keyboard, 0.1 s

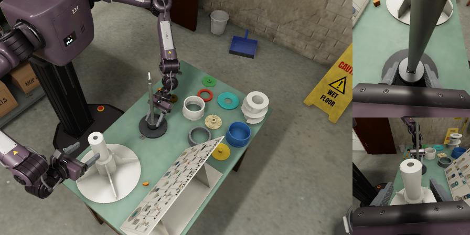R -302 938 512, 44 42 80, 88 0 -48, 81. L -87 1171 806, -39 71 -59, -84 0 55, 52. Base. Camera 1915, 2 82 58, 100 -2 0

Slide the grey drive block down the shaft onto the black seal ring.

L> z12
